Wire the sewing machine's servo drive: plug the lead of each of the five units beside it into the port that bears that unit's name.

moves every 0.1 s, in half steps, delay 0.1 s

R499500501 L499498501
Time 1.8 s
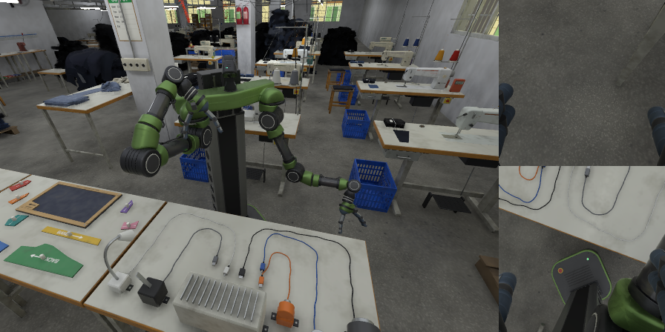C534 R449604468513596475402508482126t500425646i512574647m488574647e404605415 L642757470524581446404512476126t500575645i512426647m488426647e568708540

R499496501 L499496501
R499490501e506494497 L499490501e501490499
R498480504e504484499 L500482500e501480499
R498470504e504472499 L500470500e501468499
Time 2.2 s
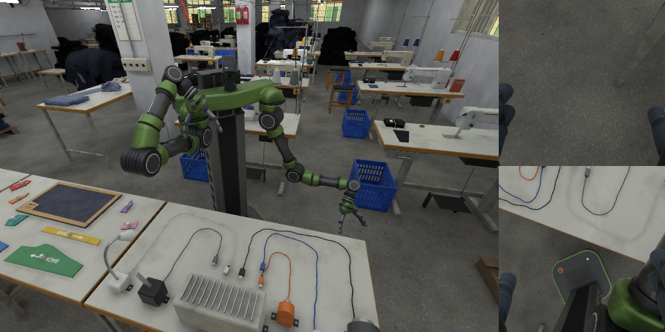C534 R449603467513596475402508482126t500425646i512574647m488574647e405605415 L642756470523581446404512476126t500575645i512426647m488426647e567708540

R498460504e506462497 L500460500e501458499
R497450503e506454497 L499448501e501450499
R499440501e507446499 L499438501e501444499
R499432501e507438499 L499430501e501442499
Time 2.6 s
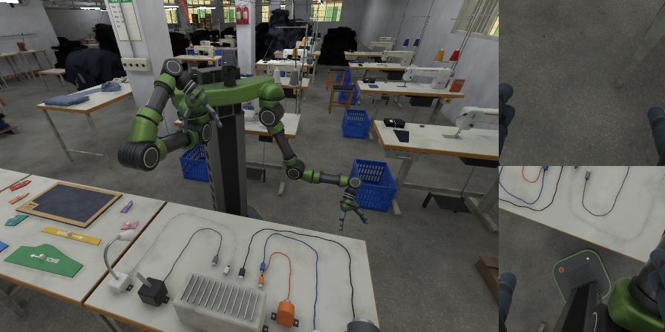C534 R449596468513596475402508482126t500425646i512574647m488574647e404599415 L642750470524581446404512476126t500575645i512426647m488426647e568703540

R499432501e507436499 L500430503e501442499
R498436504e507440499 L500436503e501442499
R498440504e506444497 L500440503e501442499
R497442503e506446497 L499442501e501442499
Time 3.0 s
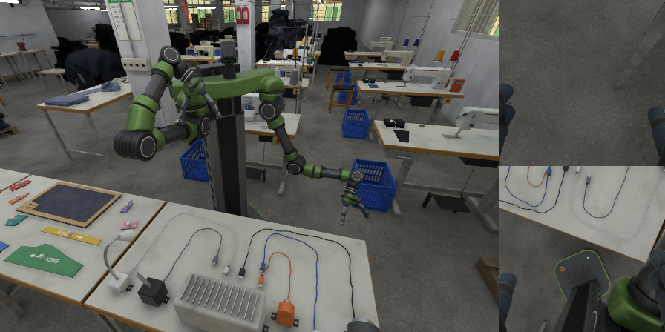C534 R449586468513596475402508482126t500425646i512574647m488574647e404589416 L642739470524581446404512476126t500575645i512426647m488426647e567694540

R499442501e506446497 L500440500e501442499
R499444501e506448497 L500442500e501442499
R499442501e506446497 L500442500e501442499
R498444504e506446497 L499444501e501442499
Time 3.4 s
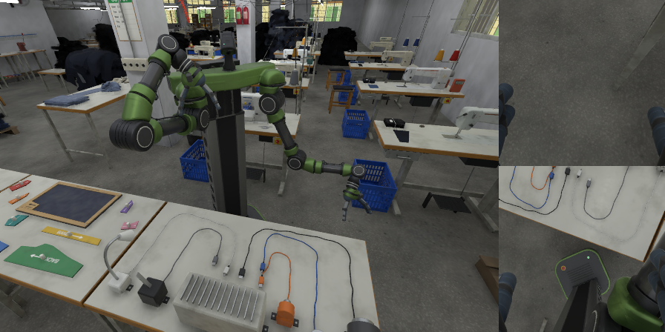C534 R449577468513596475402508482126t500425646i512574647m488574647e404580416 L642730470524581446404512476126t500575645i512426647m488426647e568685540

R498442504e506444497 L499442501e500442500
R498444504e506446497 L499442501e500442500
R497444503e506448497 L499442501e501442499
R499442501e507446496 L500442503e501442499
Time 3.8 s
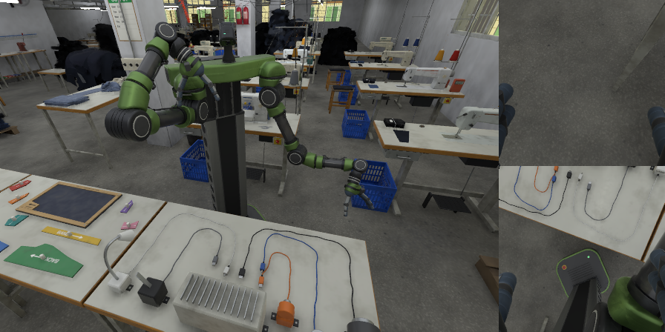C534 R449568468513596475402508482126t500425646i512574647m488574647e404571416 L642721470524581446404512476126t500575645i512426647m488426647e567676540

R499442501e507446496 L500442503e501442499
R499440501e509444497 L500442503e501442499
R498444504e506446497 L499444501e501442499
R498444504e506446497 L499442501e501442499
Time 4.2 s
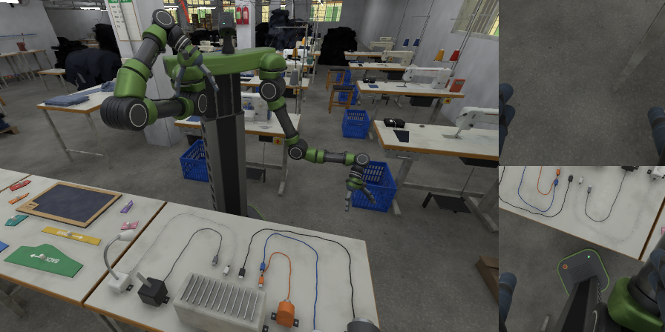C534 R449559467513596475402508482126t500425646i512574647m488574647e404562416 L642712470524581446404512476126t500575645i512426647m488426647e568666540

R498444504e506446497 L499442501e501442499
R497442503e506446497 L499440501e501442499
R497442503e506446497 L499442501e501442499
R497442503e506446497 L499442501e501442499
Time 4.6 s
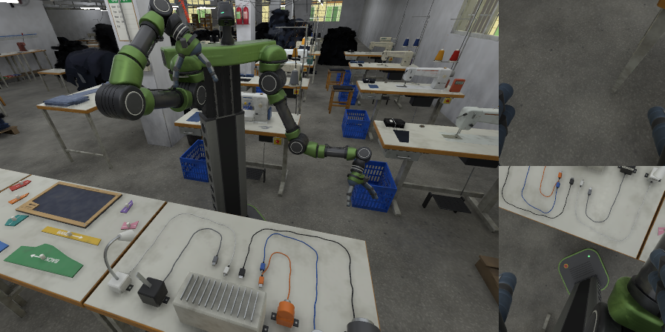C534 R449550468513596475402508482126t500425646i512574647m488574647e404553416 L642703470524581446404512476126t500575645i512426647m488426647e567657540

R499442501e507446496 L499442501e501442499
R499442501e509446497 L500440500e501442499
R499442501e509446497 L501442501e501442499
R498444504e507446496 L501442501e501442499
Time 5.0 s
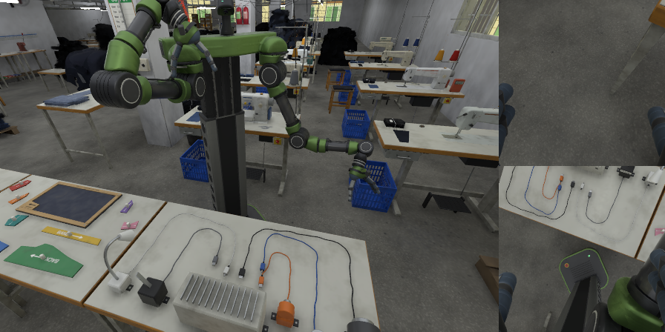C534 R449541467513596475402508482126t500425646i512574647m488574647e404544416 L642694470524581446404512476126t500575645i512426647m488426647e567648540

R498446504e507448496 L500446503e501442499
R498452504e507452496 L499450501e501442499
R497460503e506462495 L499460501e501448499
R497470503e506472495 L499470501e501460499
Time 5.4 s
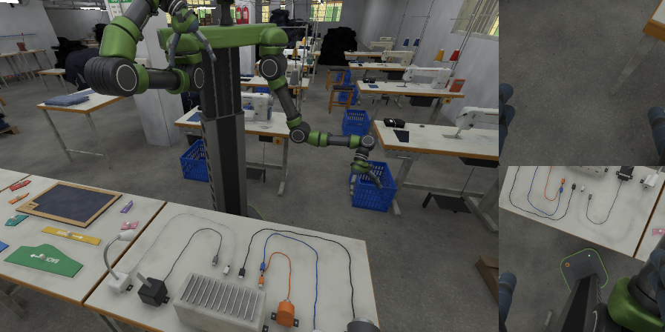C534 R449532468513596475402508482126t500425646i512574647m488574647e404535416 L643686470524581446404512476126t500575645i512426647m488426647e568639540

L499482501
hold
hold
hold
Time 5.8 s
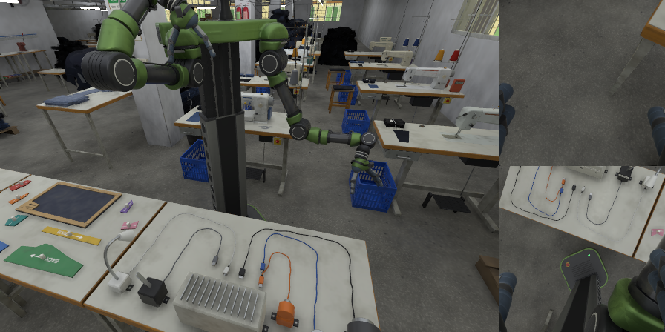C534 R449530468513596475402508482126t500425646i512574647m488574647e404532415 L642683470524581446404512476126t500575645i512426647m488426647e568634540

L499496501503512492500t500494500i500506500m500506500
L496498501508526482500t500488500i500512500m500512500
L492498500514544471500t500488500i500512500m500512500
L485500498518554464500t500489500i500511500m500511500
L476502495520562460500t500489500i500511500m500511500
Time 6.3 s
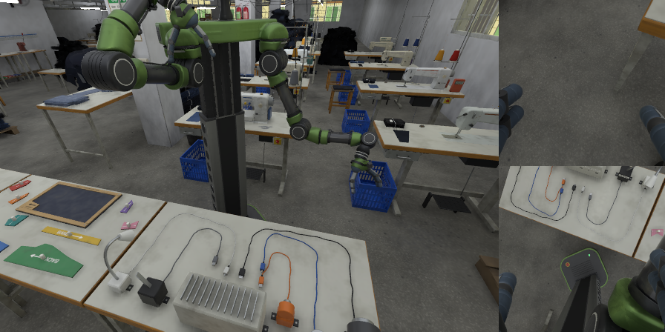C534 R449530468513596475402508482126t500425646i512574647m488574647e404531416 L642683470524581446403520487111t500565646i512437647m488437647e568634539

L469504493521566455500t500489500i500511500m500511500
L464504490521568455500t500489500i500511500m500511500
L457504489523568454500t500489500i500511500m500511500
L452506487523568454500t500489500i500511500m500511500
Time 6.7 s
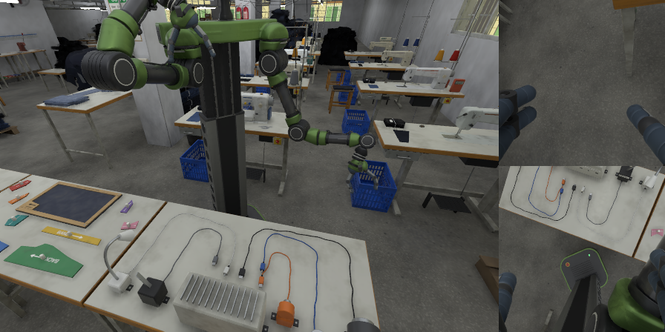C534 R449530468513596475402508482126t500425646i512574647m488574647e404531415 L638684469524581447412542524086t500552646i512449647m488449647e565635537

L445508485523570454500t500489500i500511500m500511500
L442508485524570456500t500489500i500512500m500512500
L440510485524570456500t500488500i500512500m500512500
L438510484524568456500t500488500i500512500m500512500
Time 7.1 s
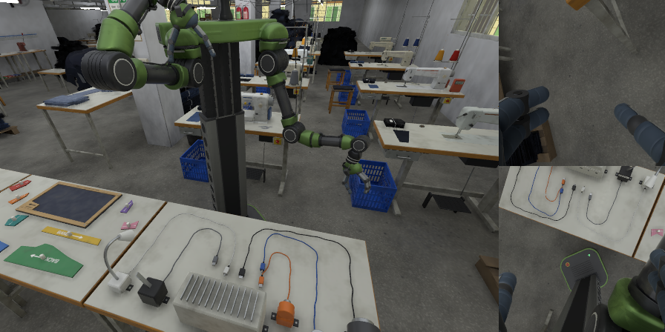C534 R449530468513596475402508482126t500425646i512574647m488574647e404531415 L630685466525582448441555559061t500539646i512462647m488462647e557638536

L438510484523568457500
L437510482523570457500t500489497i500508498m500508498
L438510484523570457500t500496500i500503500m500503500
L438510484523570454500t500491497i500507498m500507498
